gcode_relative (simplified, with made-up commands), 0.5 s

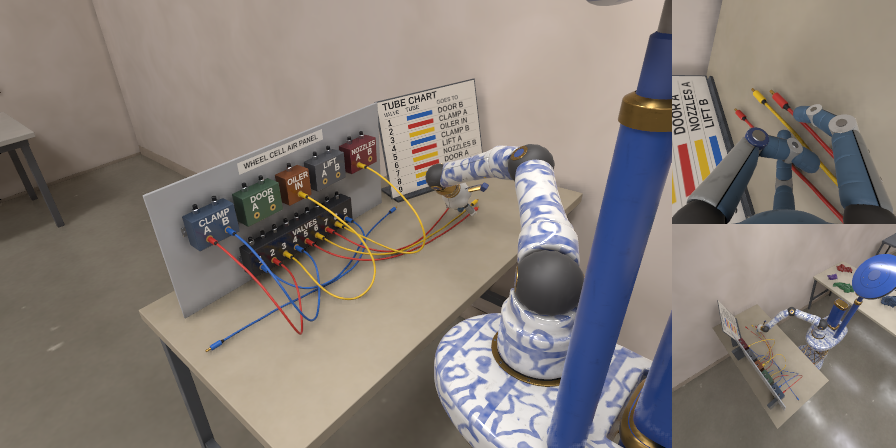R 533 -527 47, 2 -71 -70, -1 70 -71, 31, tips 0 28 102, 18 10 147, -18 11 146. Base. Camera -171 672 814, 65 -57 -51, -70 -71 -9

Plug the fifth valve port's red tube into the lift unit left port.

G91 G1 X0.8 Y-14.3 Z-14.5 A0.0 B0.0 C0.0 S30.8
